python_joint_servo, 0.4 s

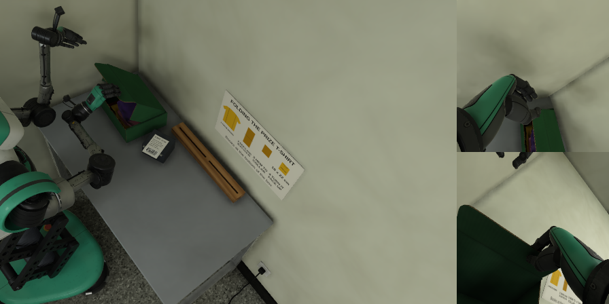R joints 69 -3 -98 75 -46 -93 101, 570 131 287, 97 -11 -24, 24 -1 97, 0, tips 15 39 124, 20 51 126, 5 52 124, -13 52 122, -28 55 110. L joints 53 -2 6 116 -30 -115 80, 543 311 434, 75 -22 -62, -6 -96 27, 20, tips 15 -29 124, 21 -64 125, 4 -65 125, -12 -65 121, -28 -68 110. Torso joints 313. Base. Camera -18 -817 1534, 50 27 -82, 70 -69 19
right.servo_j([1.200, -0.059, -1.709, 1.314, -0.796, -1.630, 1.755])
right.gripper.move(0.000)
right.move_thumb(0.015, 0.039, 0.124)
right.move_index(0.020, 0.051, 0.126)
right.move_middle(0.005, 0.052, 0.124)
right.move_ring(-0.013, 0.052, 0.122)
right.move_little(-0.028, 0.055, 0.110)
left.servo_j([0.917, -0.042, 0.110, 2.019, -0.516, -2.004, 1.403])
left.gripper.move(0.020)
left.move_thumb(0.015, -0.029, 0.124)
left.move_index(0.021, -0.064, 0.125)
left.move_middle(0.004, -0.065, 0.125)
left.move_ring(-0.012, -0.065, 0.121)
left.move_little(-0.028, -0.068, 0.110)
torso.move(0.313)
base.move(0.000, 0.000, 0.000)

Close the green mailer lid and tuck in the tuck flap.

right.servo_j([1.192, -0.071, -1.708, 1.276, -0.825, -1.626, 1.771])
right.move_thumb(0.020, 0.071, 0.108)
right.move_index(0.020, 0.033, 0.117)
right.move_middle(0.005, 0.046, 0.122)
right.move_ring(-0.012, 0.044, 0.119)
right.move_little(-0.028, 0.053, 0.109)
left.servo_j([0.916, -0.043, 0.110, 2.017, -0.515, -2.001, 1.404])
left.move_thumb(0.015, -0.029, 0.125)
left.move_ring(-0.013, -0.066, 0.121)
left.move_little(-0.028, -0.068, 0.109)
